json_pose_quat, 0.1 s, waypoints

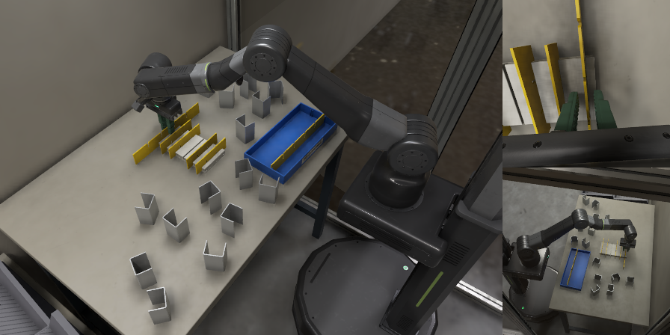R 753 194 47, 0 0 -100, 100 -1 0, 20. Base. Camera -22 839 960, 38 -54 -75, -82 -57 0
{"arm": {"position": [0.753, 0.194, 0.047], "rotation": [0.000, -0.711, -0.703, 0.000], "gripper": 0.020}, "base": [0.000, 0.000, 0.000]}

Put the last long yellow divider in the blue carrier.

{"arm": {"position": [0.753, 0.194, 0.040], "rotation": [0.000, -0.714, -0.700, -0.001], "gripper": 0.000}}
